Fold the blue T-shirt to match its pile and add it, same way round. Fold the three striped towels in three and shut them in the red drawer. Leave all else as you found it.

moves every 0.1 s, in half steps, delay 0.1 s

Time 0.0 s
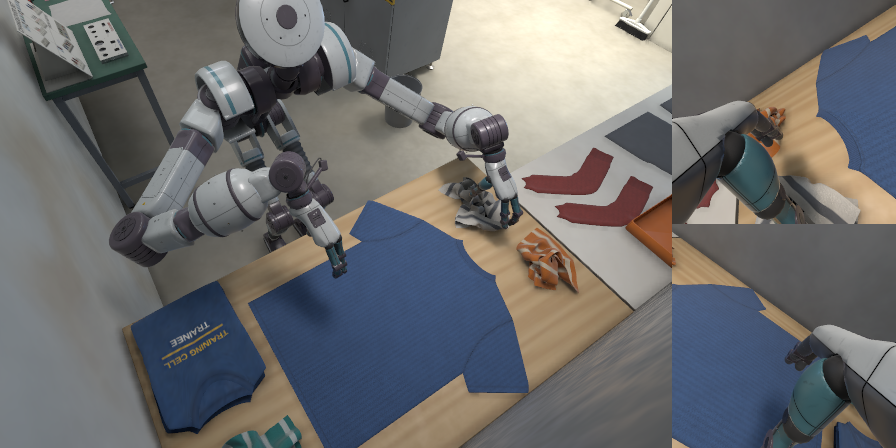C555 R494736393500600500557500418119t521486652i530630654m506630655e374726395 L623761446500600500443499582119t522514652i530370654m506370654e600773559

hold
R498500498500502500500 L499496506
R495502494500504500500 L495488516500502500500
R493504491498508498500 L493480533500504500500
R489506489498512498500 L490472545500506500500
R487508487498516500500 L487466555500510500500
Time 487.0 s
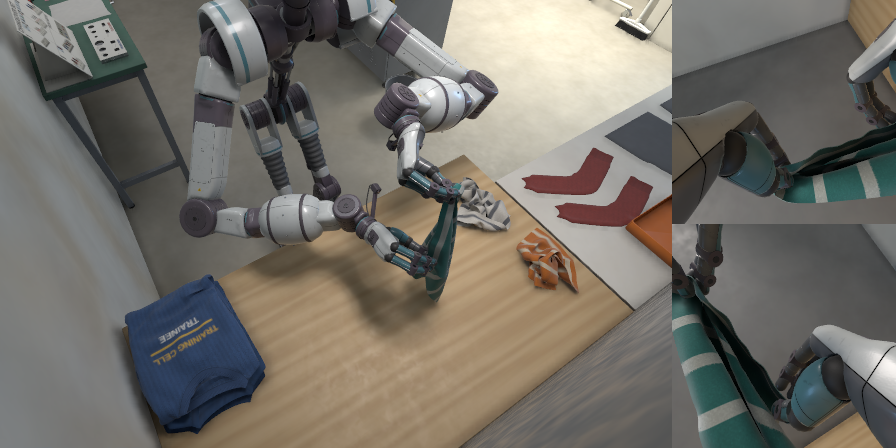C555 R558721377592521468481451415010t521541653i530574654m506569655e403750431 L562673390577524441555521581000t519451654i526435655m506439654e608708516

Rt500504500i500496500m500495500
Rt500504500i500496500m500495500
Rt500505500i500496500m500495500
Rt500505500i500495500
Rt500505500i500495500
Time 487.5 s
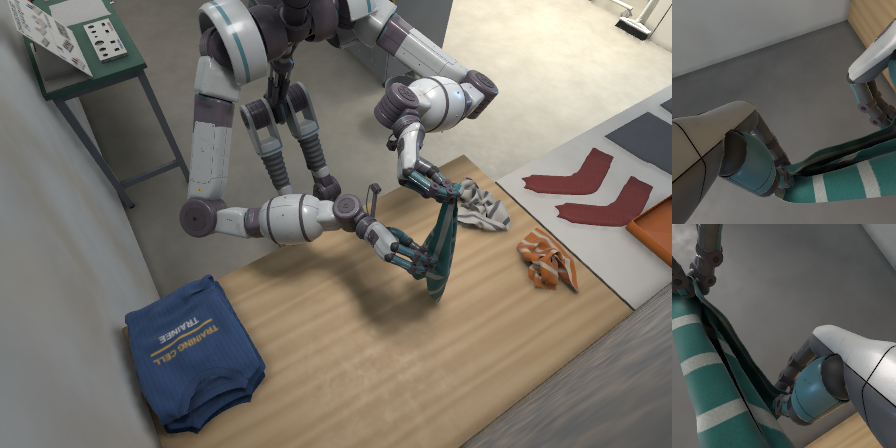C555 R558721377592521468481451415000t522546654i530568655m506562655e403750431 L562673390577524441555521581000t519451654i526435655m506439654e608708516

Rt500506499i500494499
Rt500503499i500494499
Rt501513496i500491497m500495497
Rt502524492i499485494m501492496
Rt503533487i499480491m501489494
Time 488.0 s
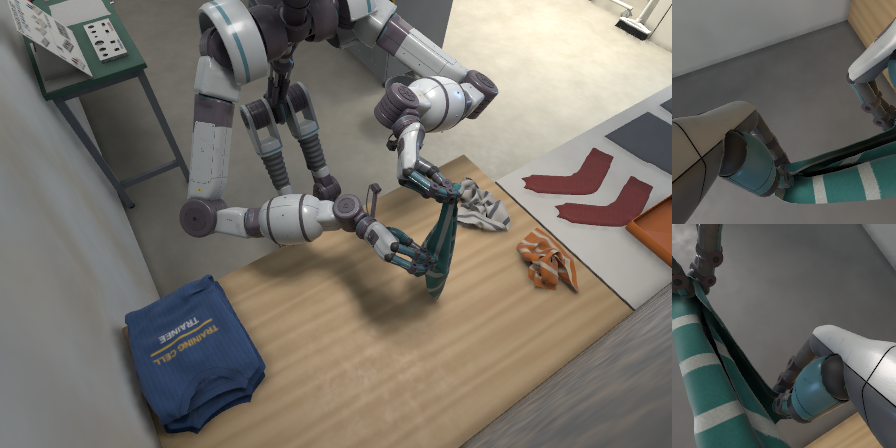C555 R558721377592521468481451415000t521546654i530565655m505561655e403750431 L562673390577524441555521581000t519451654i526435655m506439654e608708516

hold
hold
Ri492488494
hold
Ri494487493
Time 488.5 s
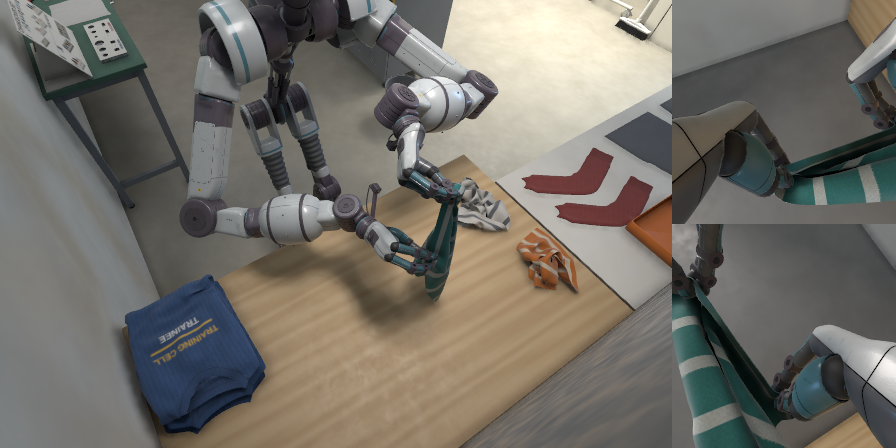C555 R558721377592521468481451415000t520550653i532561654m505561655e403750431 L562673390577524441555521581000t520451654i526436655m506439654e608708516

Ri499483492
hold
hold
hold
hold
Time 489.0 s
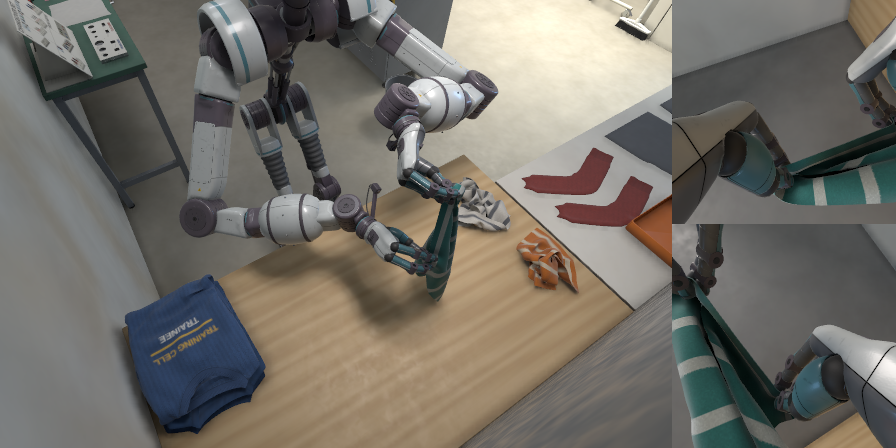C555 R558721377592521468481451415000t520550653i533562654m505561655e403750431 L562673390577524441555521581000t520451654i526436655m506439654e608708516

hold
hold
hold
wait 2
R498498498498498498500 L502498502500498502500
R494496499492496497500 L503498506500498504500
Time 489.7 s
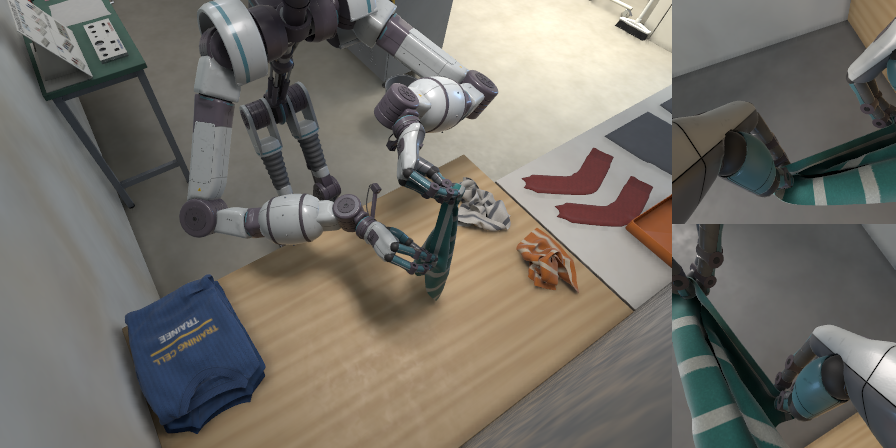C555 R558721377592520468481451415000t520550653i533562654m505561655e403750431 L562673390577524441555521581000t520451654i526436655m506439654e608708516

R490494501486492497500 L505498510499498506500
R486492503484490495500 L505498512497498508500
R484488501479488494500 L507496513495498511500
R484488501477486492500 L507496513495496513500
R484486499475484492500 L509498513497496512500
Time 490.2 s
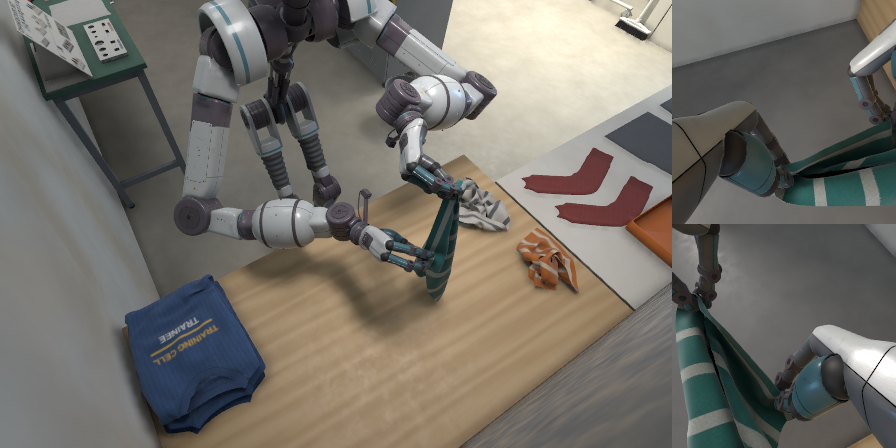C555 R555718378595513473486439422000t520550653i533562654m505561655e398750433 L563673393576529442552527581000t520451654i526436655m506439654e608710518

R484488501475484494500 L509500513497496512500
R486486501478484498500 L507498513495496513500
R486486501478484502500 L505498514495496513500
R486484501476484504500 L505496512495496514500
R488486501476484506500 L505498512497496514500
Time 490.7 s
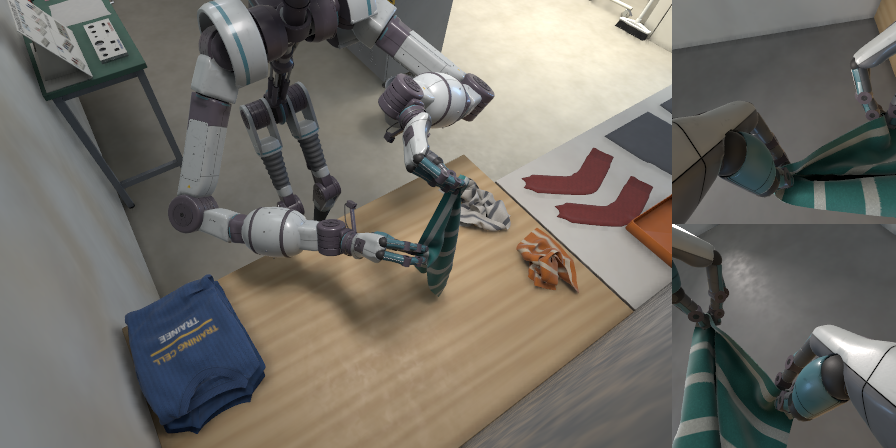C555 R551714379599507485495424435000t520550653i533561654m505562655e393751435 L565672397574536443545536582000t520451654i526436655m506439654e608713520

R488484501478484506500 L505498512497496512500
R488484503478482506500i496485493 L505498514495496513500
R486482503477484508500 L505500514495496513500e499508508
R486480503477486512500 L505498514495496513500
R488480503479488514500i498484493 L505496512495496513500
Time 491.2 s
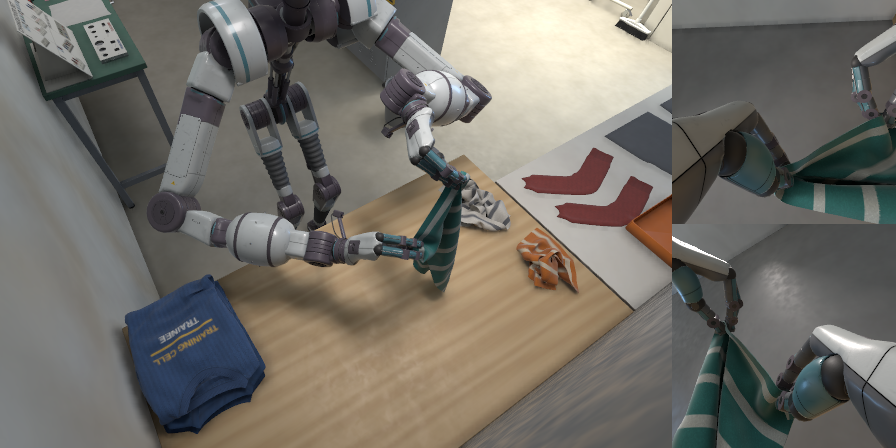C555 R548710380599512496509412453000t519550653i530562654m505562655e385737425 L567672400571543444538544582000t520451654i526435655m506440654e607716521

R488480503479488514500 L505500512495496514500
R488480503477488514500 L507498513495496514500
R486478505477488516500i499484492 L507498513497496514500
R486478505480492518500 L505498514497496514500
R487476507482494520500 L503498514495496514500
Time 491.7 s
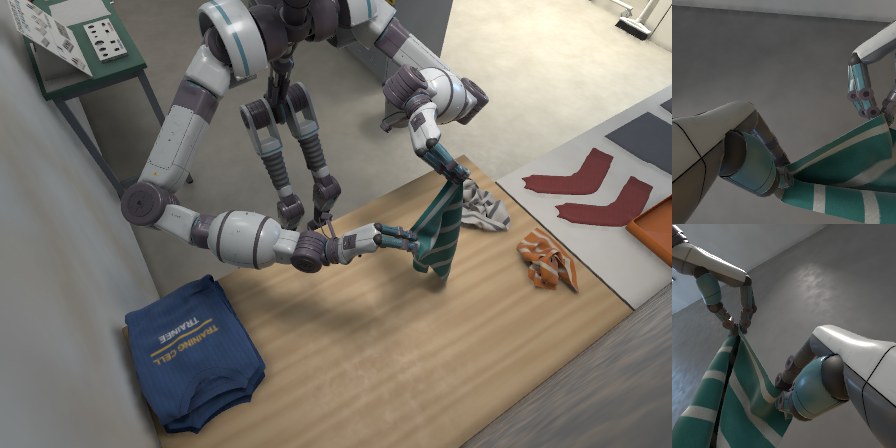C555 R545706381597525502525407472000t520550653i535560654m505562655e379717415 L568672403567550445529551581000t520451654i526435655m506440654e606719523

R489478507482496522500i492488494 L505498514493496515500
R489476507480496524500 L507498513495494514500
R489474507482498524500i494486494 L505500516495494516500
R487472507484500524500i498484492 L503500516495496516500
R487472511486502523500 L505500516494496517500
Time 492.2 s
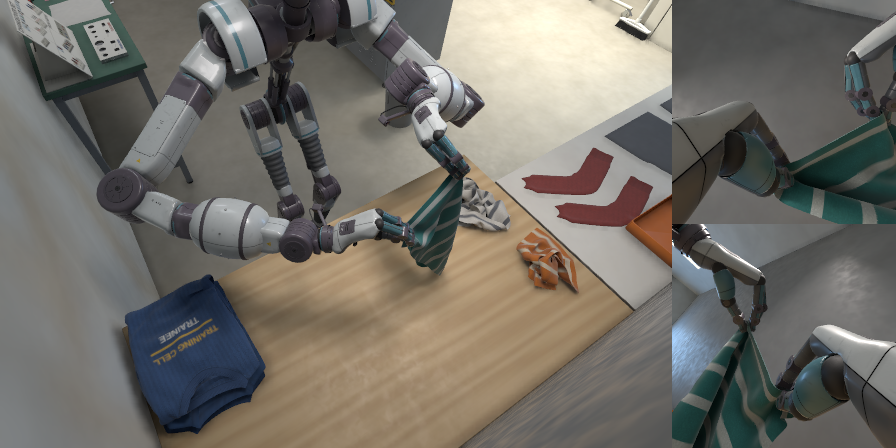C555 R542701383590544498543411488000t519551653i533561654m505562655e373700411 L569672407561557445517558580000t520451654i526435655m506440655e604723524

R487468513488504525500 L505500516494494517500
R489470513490508525500 L505502516494494519500
R489470513492512523500 L503502516496494518500e492514505
R489472515494514523500 L505502516496494518500e494514505
R489470515496518520500 L503500516494494519500e492516505
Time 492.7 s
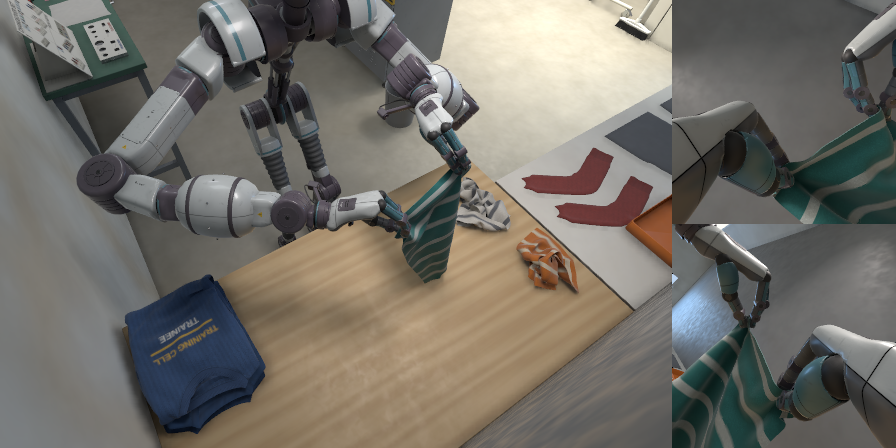C555 R538694385578561488561421492000t518552653i529563654m504563656e368687410 L570673411554564445504564577000t521451654i526436655m506440654e602728525

R489472515498522518500 L503504516494494519500
R489472515497524516500i500482492 L503502516494494519500
R491470513499524512500 L503502514496496518500
R491474513499526508500 L503504512495496516500
R493476513501528506500 L503504512495494516500
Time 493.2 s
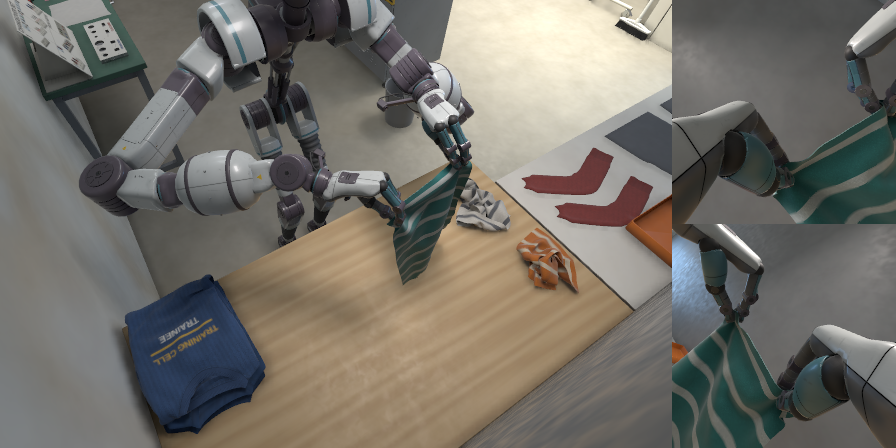C555 R535687388565571472568430479000t519552653i529563654m504563656e369689410 L571674415545569443489567573000t521451654i526436655m506440655e599733526

R493476513501528506500 L503504512495494516500
R495476513502528504500 L503504512495496514500
R495478513504528502500 L503504512495496514500
R497478512504528500500 L501504510495496514500
R495478511504528498500 L499504510495496514500
